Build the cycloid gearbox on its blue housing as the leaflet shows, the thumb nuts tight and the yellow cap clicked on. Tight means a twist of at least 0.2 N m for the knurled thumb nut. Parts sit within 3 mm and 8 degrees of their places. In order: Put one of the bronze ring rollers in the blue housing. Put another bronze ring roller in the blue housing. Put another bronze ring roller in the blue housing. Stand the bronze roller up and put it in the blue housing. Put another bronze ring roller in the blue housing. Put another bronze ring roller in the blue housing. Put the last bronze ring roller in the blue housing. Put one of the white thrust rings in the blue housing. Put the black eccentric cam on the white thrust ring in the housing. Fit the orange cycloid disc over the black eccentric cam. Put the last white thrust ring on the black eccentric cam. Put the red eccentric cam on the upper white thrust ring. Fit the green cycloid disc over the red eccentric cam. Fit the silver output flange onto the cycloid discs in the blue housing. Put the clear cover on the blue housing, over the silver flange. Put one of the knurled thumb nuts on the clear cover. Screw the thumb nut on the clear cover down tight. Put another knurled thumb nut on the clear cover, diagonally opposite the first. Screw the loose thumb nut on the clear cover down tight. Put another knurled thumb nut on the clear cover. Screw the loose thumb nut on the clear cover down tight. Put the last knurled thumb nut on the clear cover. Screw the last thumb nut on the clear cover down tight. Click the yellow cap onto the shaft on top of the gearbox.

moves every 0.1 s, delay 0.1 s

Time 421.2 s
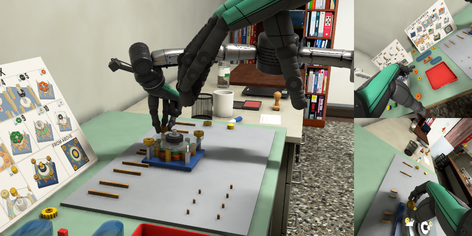C515 R491578511501600499558500581022t514527624i524563625m506565626r490542557l478542551e560525496 L518520358500600500598500479096t515512623i521394624m504394625r487393622l472396602e572522292

R501500500500467500500i499503500m500502500
R501500500500456500500m500502499
R500499500499450500500t501500500i500503500r500499502l500499503
R500499500499447500500m500502500r500499506
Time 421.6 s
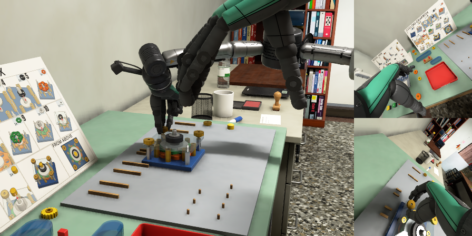C515 R491578511501600500514500599028t514525624i523567625m506567625r490541556l478542551e571522512 L518520358500600500598500479096t515512623i521394624m504394625r487393622l472396602e572522292

R501500499500445500500r500499505l501498506
R501500499500445500500i500501500l500499504
R501499500499445500500r500500502l500500503
R500498501499445500500t500504500i500495500m500495500r500500505l500499504
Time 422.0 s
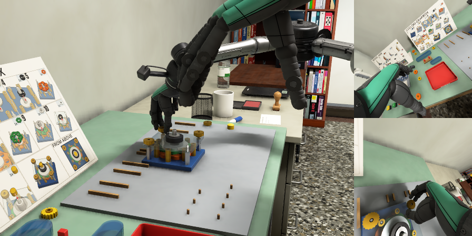C515 R491578510502600500446501584029t515525624i524568625m506569625r490540562l479540556e582521523 L518520358500600500598500479096t515512623i521394624m504394625r487393622l472396602e572522292

R500499501499446501500t500505500
R500499501499453501500i500495500m500495500r500500503
R499499501499474501500t500501500i500499500m500499500
R499499501499499501500t501516495i498491497m500492496r500500498l501501498
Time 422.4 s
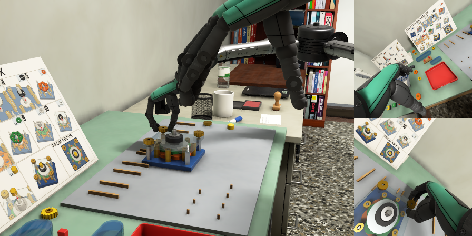C515 R492578510501600501403501524022t515528624i524565626m506565626r490540566l478539560e596523532 L518520359500600500598500479096t515512623i521394624m504394625r487393622l472396602e572522292

R499500500499526501500t503530488i497485494m500486493r500500497
R500500500500545500500t503532486i497484494m500486493l501500497
R499499500500553500500t504530488i498485495r500500497l501500497e469490480
R499499500500556500500m499486494r500500497
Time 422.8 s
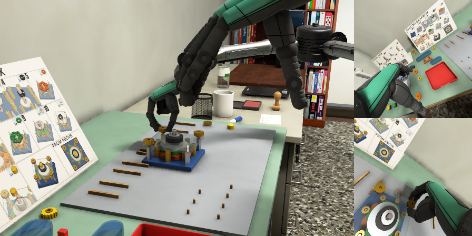C515 R492578510501600500413501549018t515530624i523563625m506563624r490540564l479539558e592523530 L518520358500600500598500479096t515512623i521394624m504394625r487393622l472396602e572522292

R499499501501557500500t504528489m499487495r500500497l500500497
R499499500501557499500t504526490i498488496m499488496r500500497
R499499500501556499500t504522492i498490497m500491497l500500498
R499499500501555500500t502515496i498493498m500494498
